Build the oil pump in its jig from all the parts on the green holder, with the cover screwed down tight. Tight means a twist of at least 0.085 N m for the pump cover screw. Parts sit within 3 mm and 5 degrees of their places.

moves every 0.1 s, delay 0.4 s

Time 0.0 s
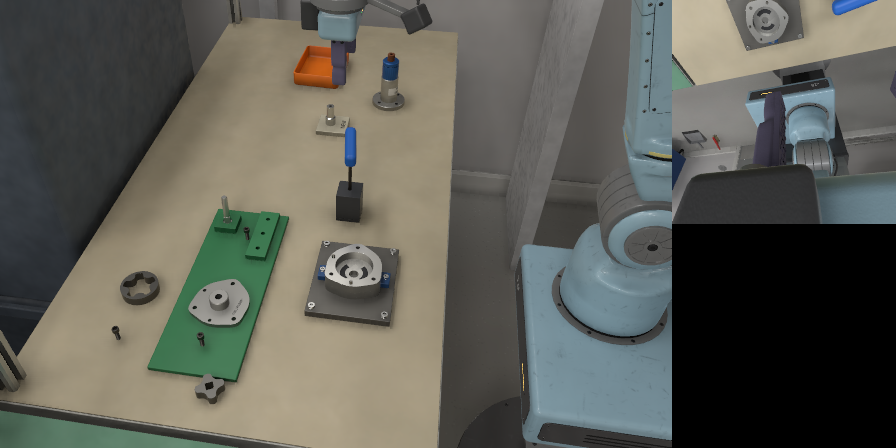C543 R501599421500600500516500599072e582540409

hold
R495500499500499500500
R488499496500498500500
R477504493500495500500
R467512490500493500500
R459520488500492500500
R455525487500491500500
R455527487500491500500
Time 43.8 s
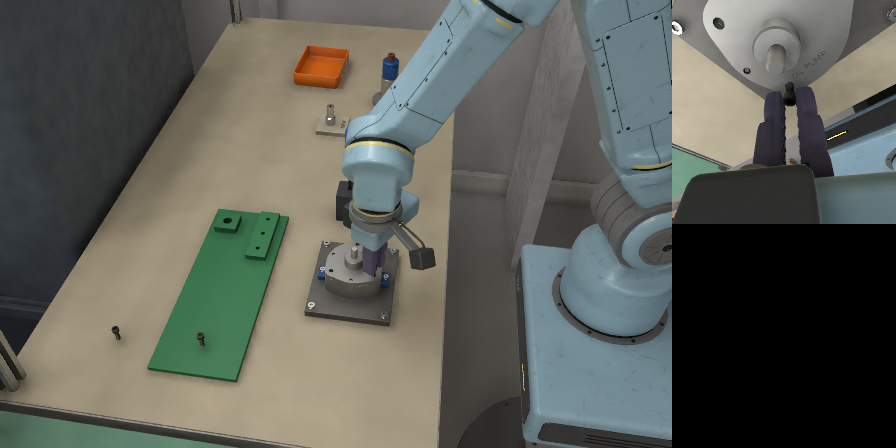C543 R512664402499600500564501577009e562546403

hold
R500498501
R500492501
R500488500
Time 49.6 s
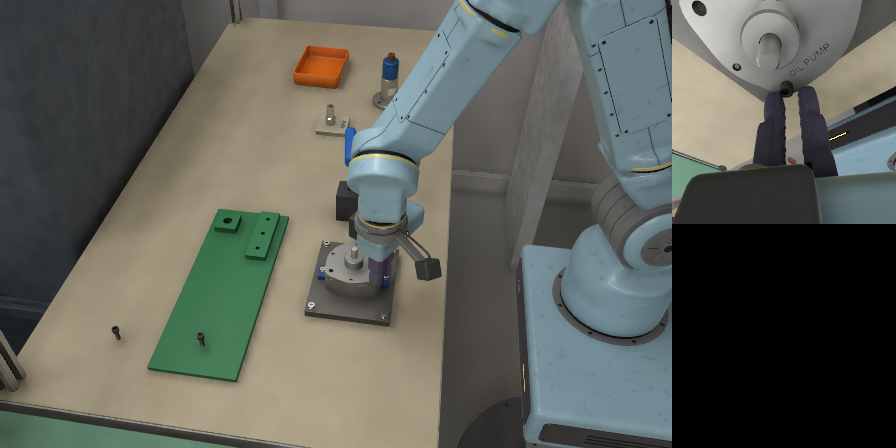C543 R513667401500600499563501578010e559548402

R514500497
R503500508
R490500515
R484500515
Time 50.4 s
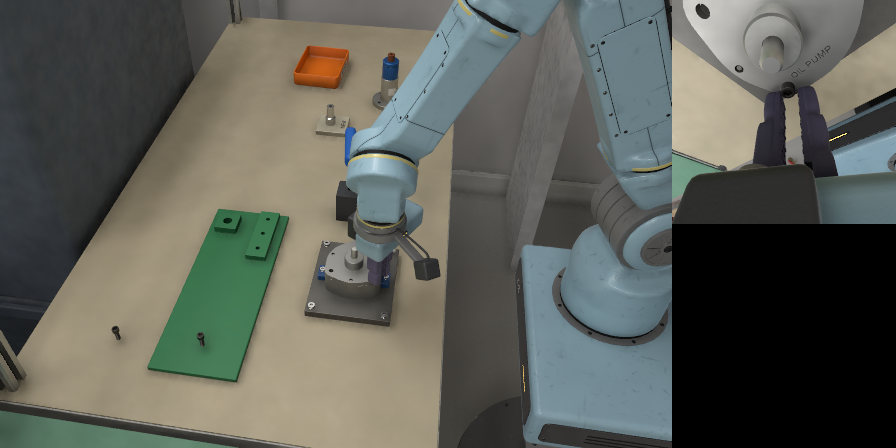C543 R513667401500600499563501578010e559548402

R516500495
R503500508
R490500516
R486500515
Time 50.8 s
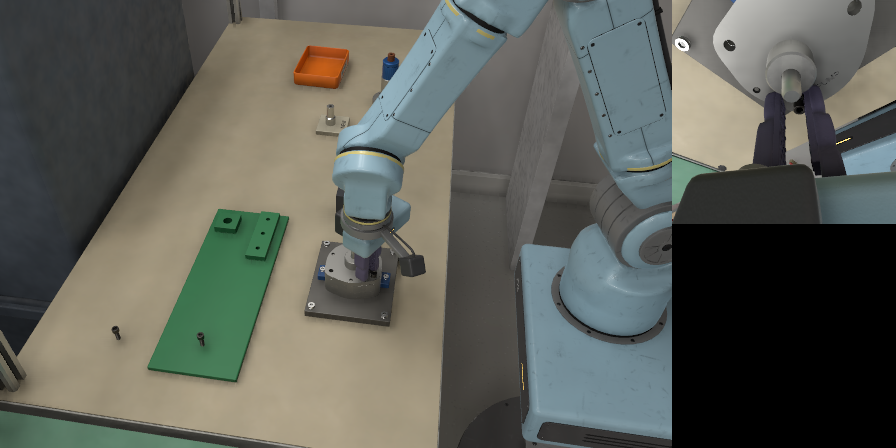C543 R511667401500600500564500577013e558548402

R492500508
R499500501
R501500499
hold
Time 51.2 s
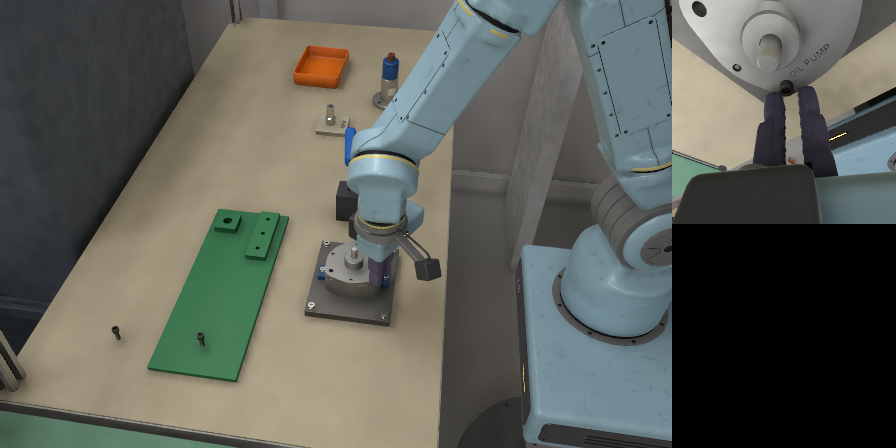C543 R513667401500600499563501578010e559548402

hold
R500498500500500500503
R499495500
R498490498
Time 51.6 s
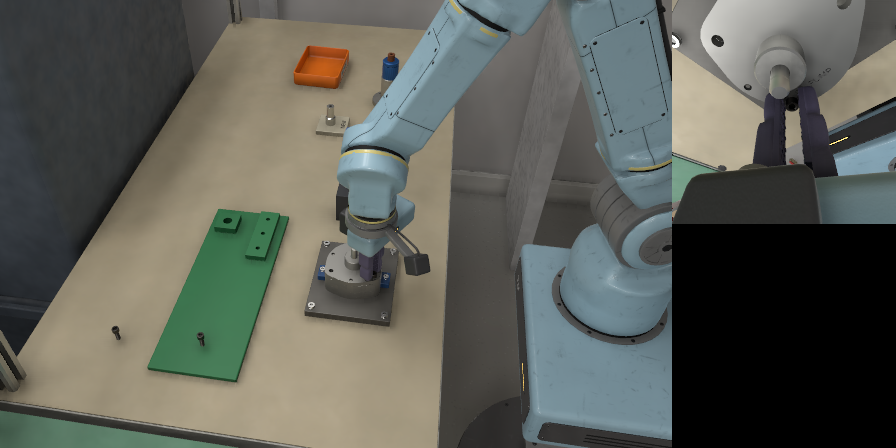C543 R511667402500600500564501577011e558548402

R495486494
R485486484
R474489476500500499504
R465493471
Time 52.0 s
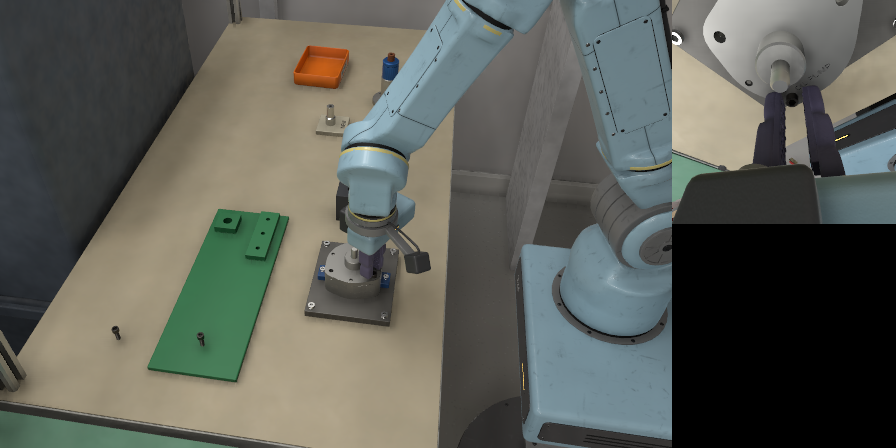C543 R511665402500600500564500577014e559548402

R459495471
R455498472
R453500476500500501503
R452502480
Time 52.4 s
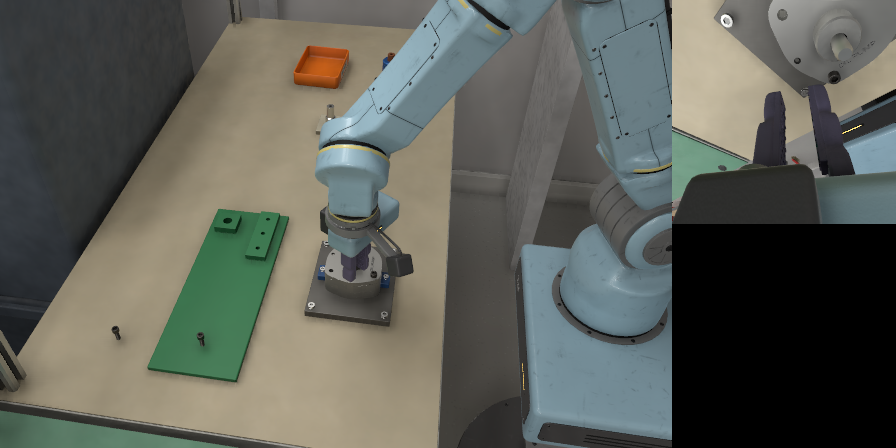C543 R503660394500600500564500577017e559548400

R450503483
R448506488
R450508492
R455510496
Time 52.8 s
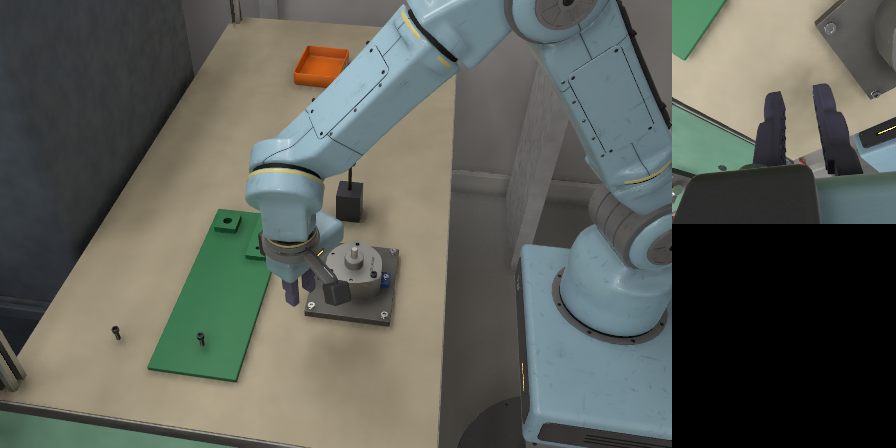C543 R484659383500600500564500577020e548555393

R463511499500500500504
R475511501
R486510502
R495506501
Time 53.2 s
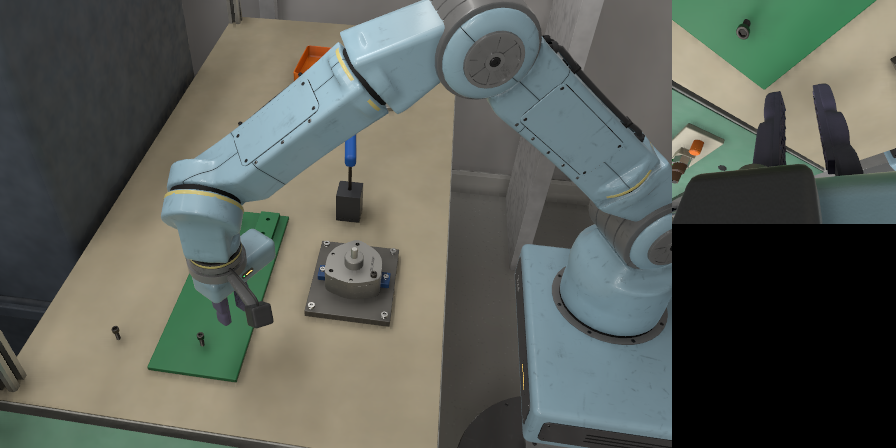C543 R462662377500600500564500577020e534567390

hold
R500500500
hold
R500500500500500500503
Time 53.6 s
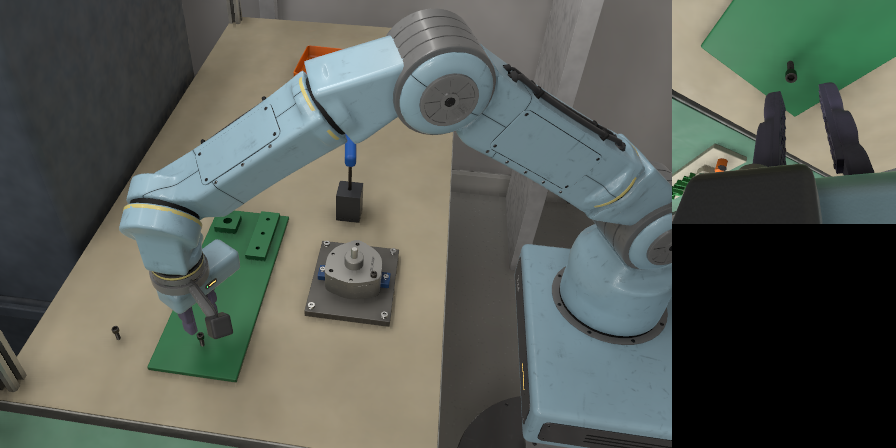C543 R453666377501600500564499577025e525577389

hold
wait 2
R500507500500499500503
R501514500500499501495
R501515500
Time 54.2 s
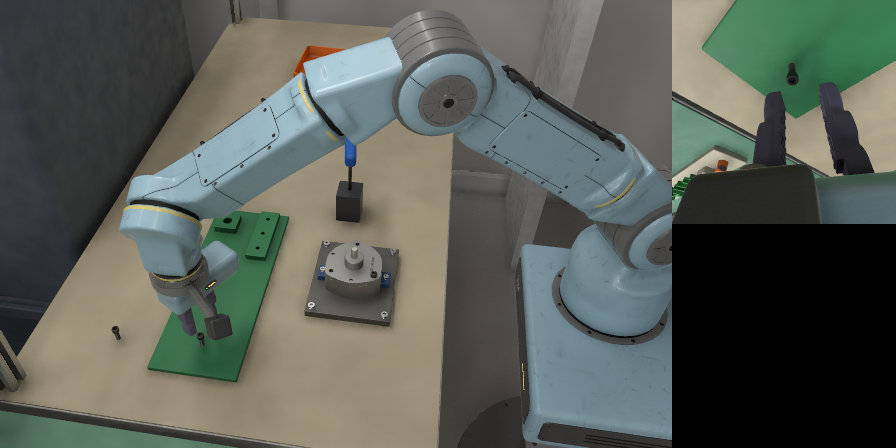C543 R453666377500600500564500577025e524577389

R501512500
R500507500
hold
hold
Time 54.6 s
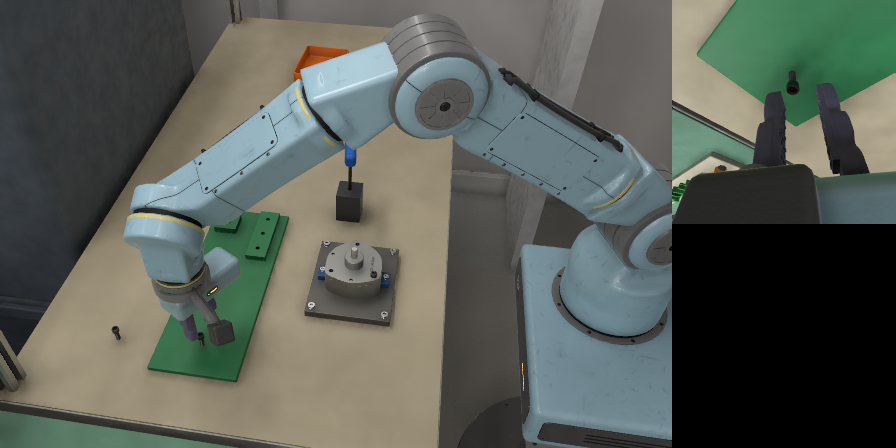C543 R453670377500600500563500578022e524578389

R500499500500500500490
R500500501
hold
hold
R500500500500500500488
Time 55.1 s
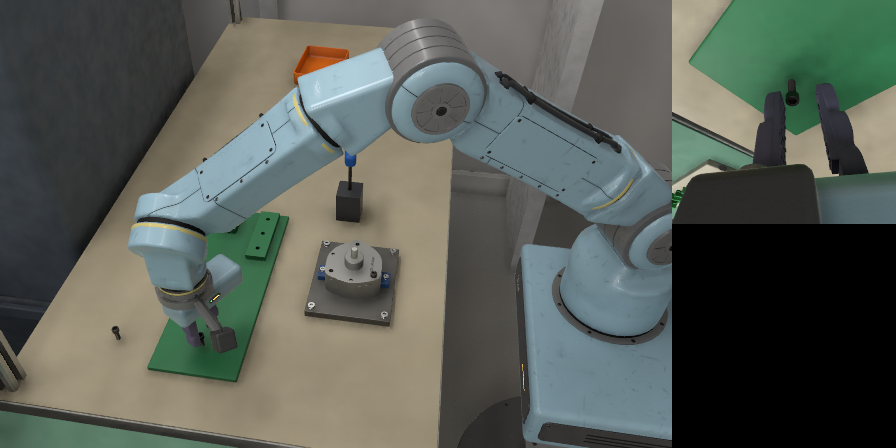C543 R453673377500600500563500577022e523579389

hold
hold
hold
hold
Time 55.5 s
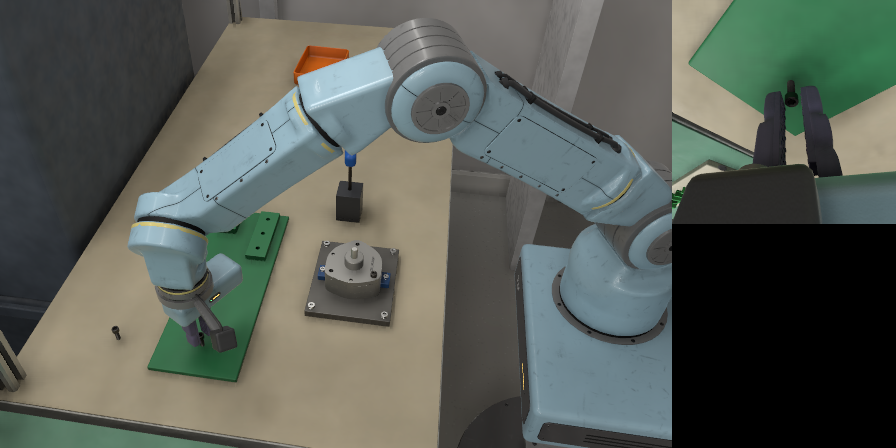C543 R453673378500600500563500577012e523579389

hold
R502492501500499500500
R506484503500497500500
R516479509500492500500
R527479515500486499500
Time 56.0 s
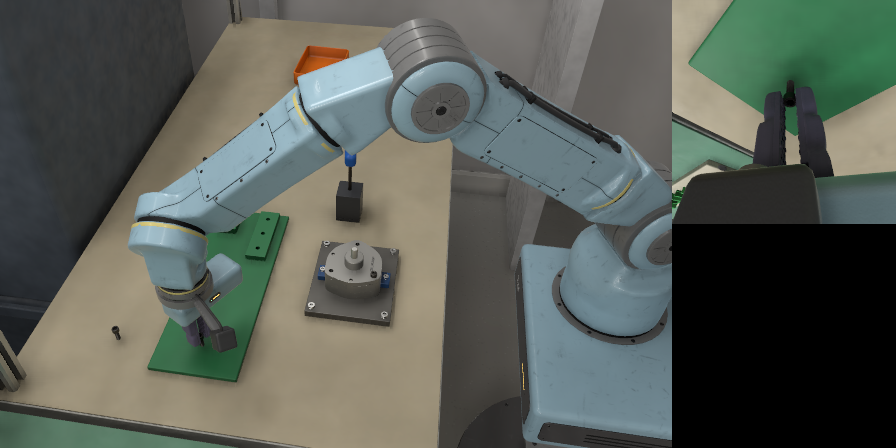C543 R453673378500600500563500577009e523579389

R536480520500481499500
R541484523500478500500
R544487525500476500500
R545490525500475499500
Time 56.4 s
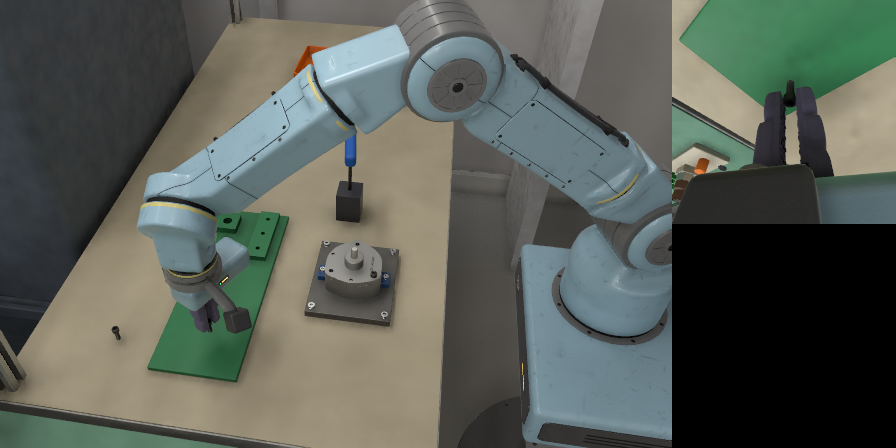C543 R458666380500600500556500583009e527574391

R545494525500475499500
R544497524500476500500
R540500522500478500500
R533504518501482500500
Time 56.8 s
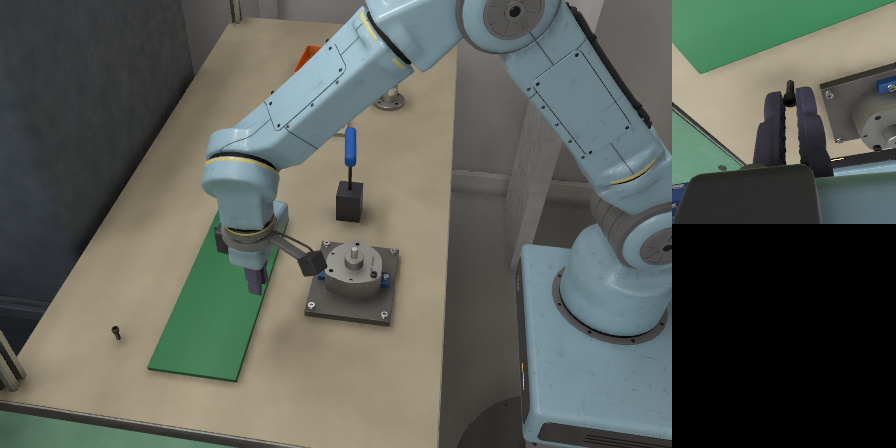C543 R475659391500600500525500597009e539560399

R521507512501488499500
R512508507500494499500
R505505503500497500500
hold
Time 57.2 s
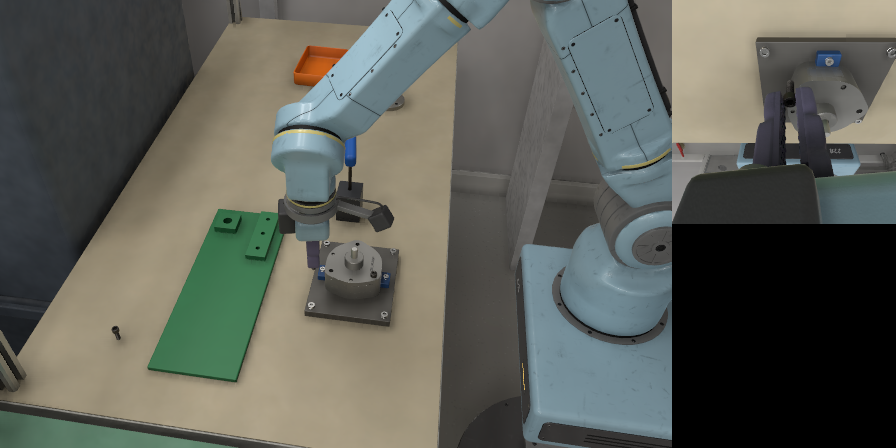C543 R493658401500600500491500600009e552551407

hold
hold
R499503500498501500500
R499505500496501500500
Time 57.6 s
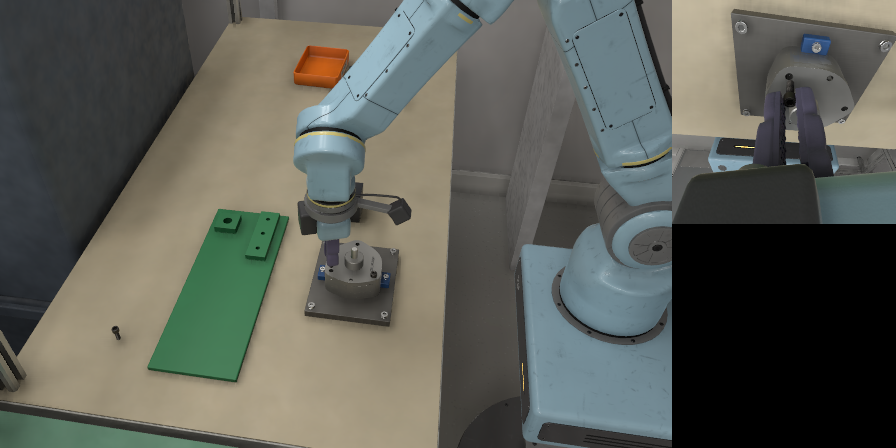C543 R498661404500600500481500598009e555550410

R499507500e495504509
R500509500
R500509500
R500508500
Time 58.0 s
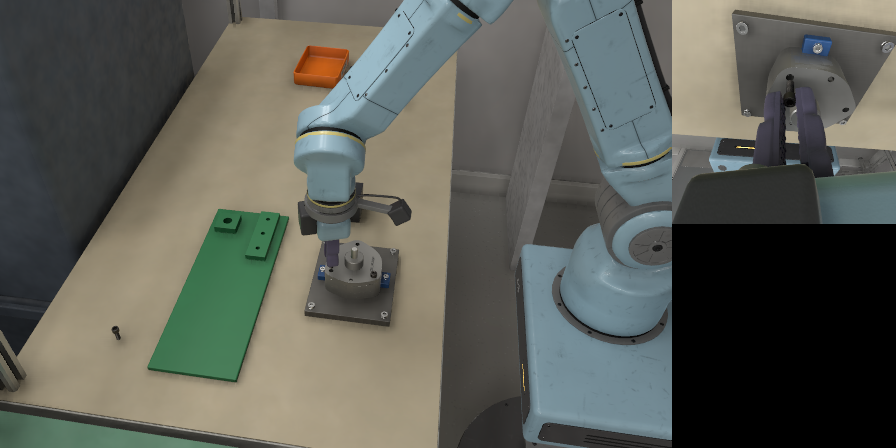C543 R498661404500600498482502598009e554550410

R500505500
hold
hold
R500501500500500500514
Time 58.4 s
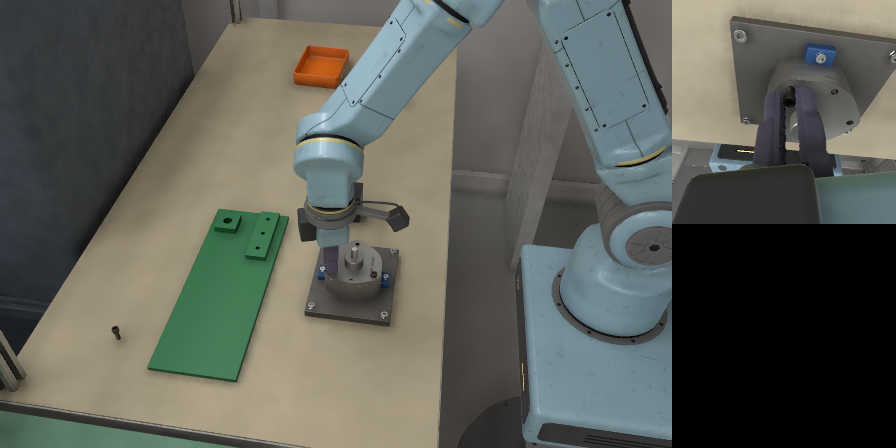C543 R498665404500600497482503598009e552552412

hold
R500501500501500500500
R502502500503500500495
R505502502503500500500
R508501505
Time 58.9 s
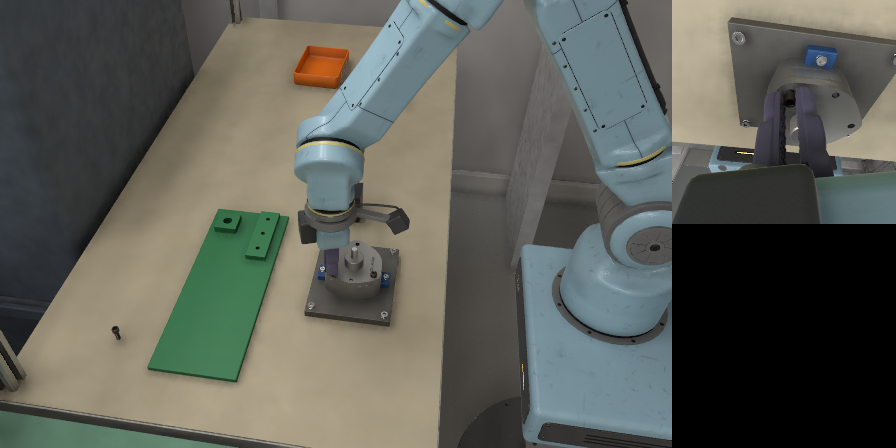C543 R498666404500600497482503598009e551552412

R501500505
R487500503
R482500498
R487500494
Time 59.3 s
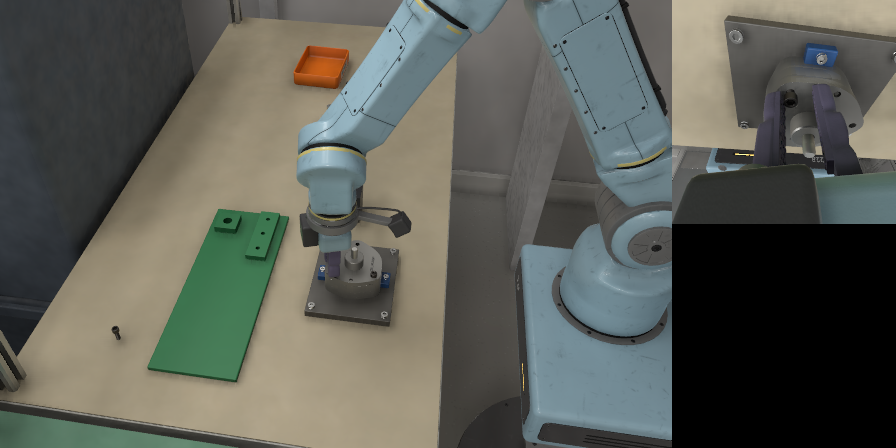C543 R499667404500600500482500598015e551552411

R503500493
R518500497
R521500504
R512499509
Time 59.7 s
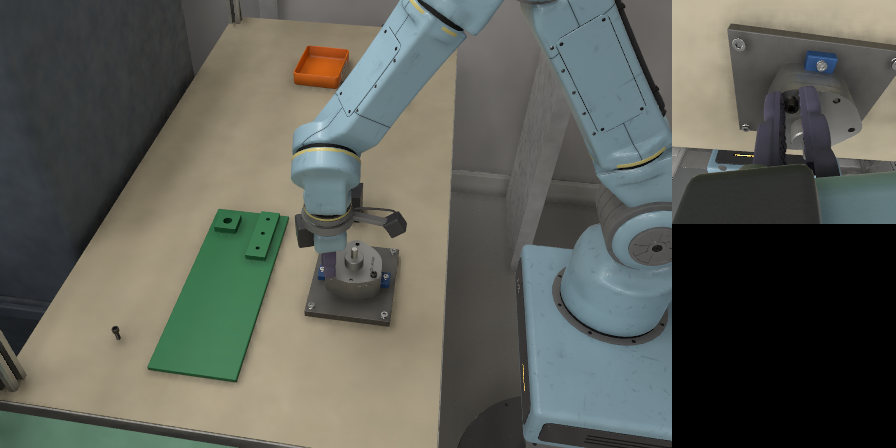C543 R496667403501600499482501598011e549553411

R496500508
R482500502
R478500496
R486500493
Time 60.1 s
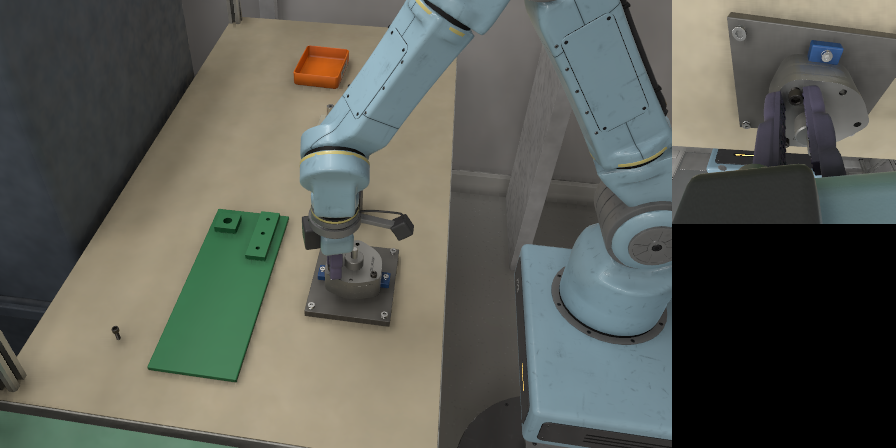C543 R500667403500600500482500598013e552552410

R504500493
R518500497
R521500504
R513499509
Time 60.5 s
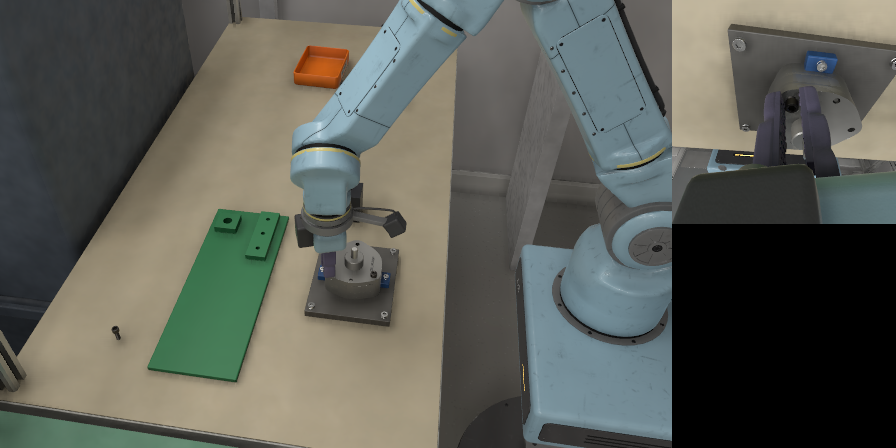C543 R496667403501600499482501598011e549553411

R496500508
R482501502
R478500496
R486500493
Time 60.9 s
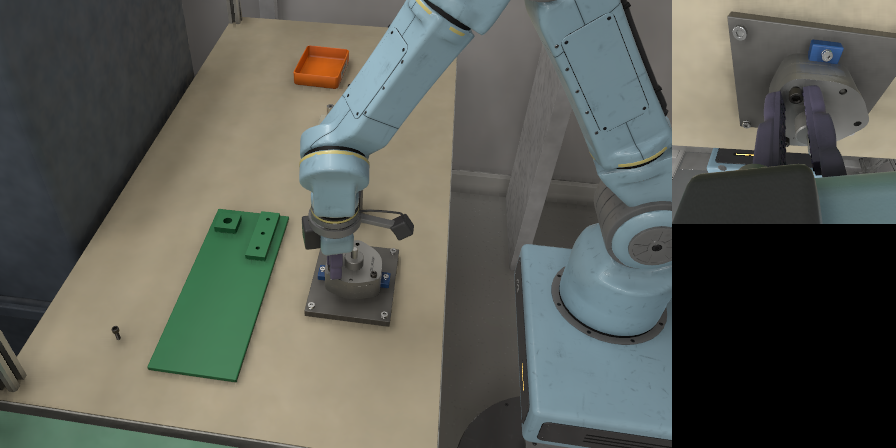C543 R500667403500600500482500598013e552552410

R503500493
R518500497
R521501504
R513500509
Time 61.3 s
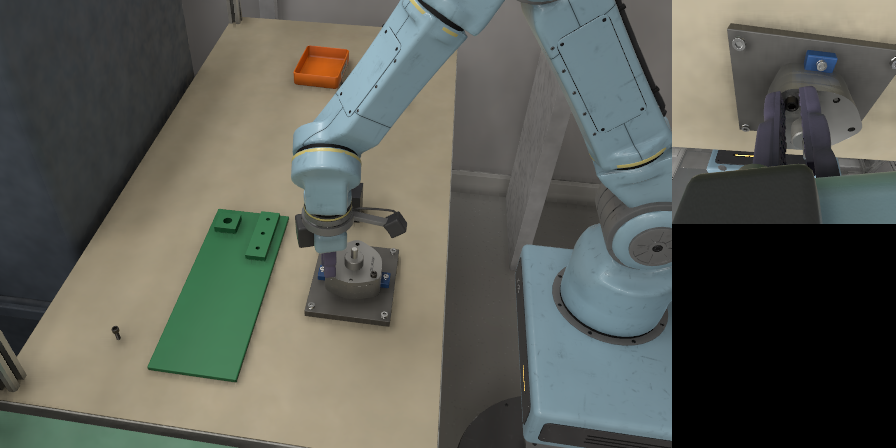C543 R496667403501600500482501598011e549553411

R496500508
R482500503
R478500497
R487500493
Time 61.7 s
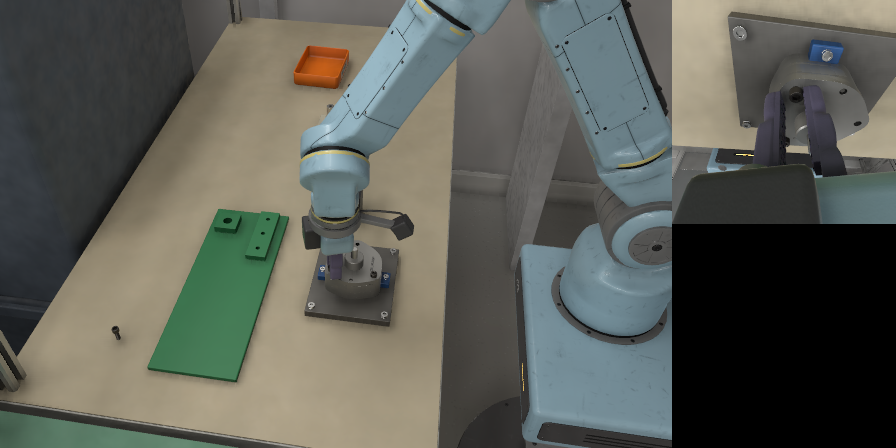C543 R500667403500600500482500598013e552552410

R504500493
R518500497
R521500504
R512500508
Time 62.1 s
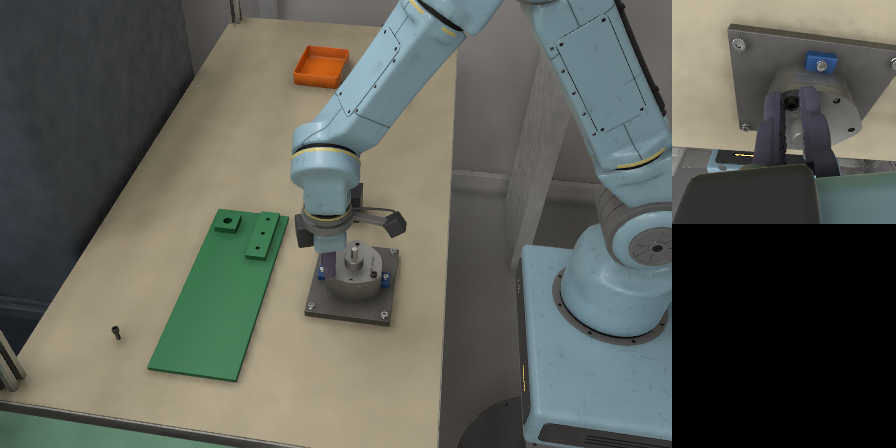C543 R496667403501600499482501598011e549553411

R496500508
R482500503
R478500497
R486500493
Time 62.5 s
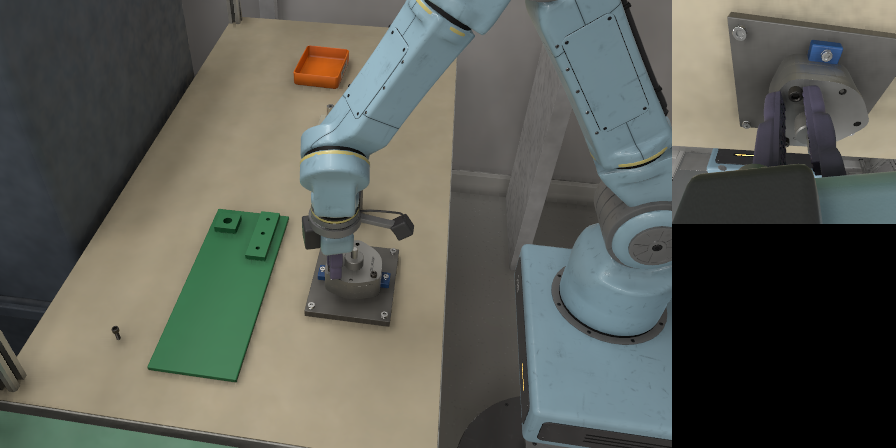C543 R500667403500600500482500598013e552552410

R504499493
R518500497
R521501505
R512499508
